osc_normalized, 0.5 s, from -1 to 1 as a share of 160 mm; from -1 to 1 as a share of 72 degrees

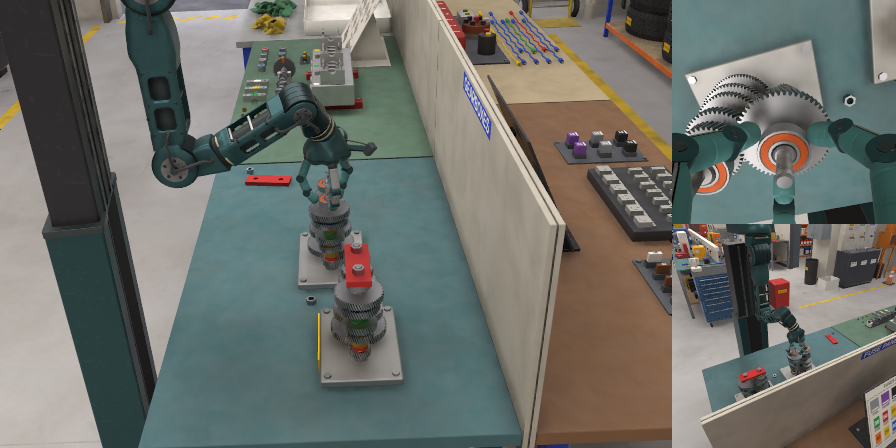R 375 16 191, 0 0 -100, -79 -61 0, 43, tips 0 -30 152, 26 15 152, -26 15 152. Base. Camera 201 -1336 914, 12 86 -50, 99 -16 -4

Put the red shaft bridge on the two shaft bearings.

[0.019, 0.031, 0.150, 0.000, 0.000, 0.014, 0.04, 0.000, -0.082, 0.004, 0.073, 0.042, 0.007, -0.076, 0.042, 0.007, 0.000, 0.000, 0.000]
